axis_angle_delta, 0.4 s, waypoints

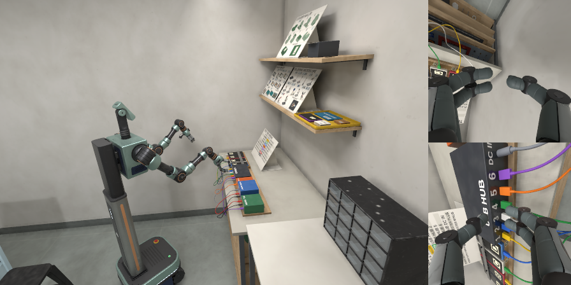R 718 -305 922, 52 -42 -75, -58 47 -67, 25, tips 0 -26 146, 12 17 147, -12 15 147. L 723 182 1064, 49 -1 -87, 16 98 8, 19, tips 0 18 130, 12 -17 131, -12 -18 131. Base. Camera -437 -1519 1800, 60 71 -35, 74 -67 -8

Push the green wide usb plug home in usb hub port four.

right position: 0.0 0.0 0.0; rotation: 0.44 -0.44 -0.78 0.7; gripper: 0.9; thumb: 0.0 1.3 -0.1; index: 0.0 -0.6 -0.1; middle: 0.0 -0.5 -0.1
left position: 0.0 0.0 0.0; rotation: 0.58 0.59 0.56 0.3; gripper: 1.9; thumb: 0.0 0.1 0.1; index: 0.0 0.0 0.0; middle: 0.0 0.0 0.0
base: 0.0 0.0 0.0
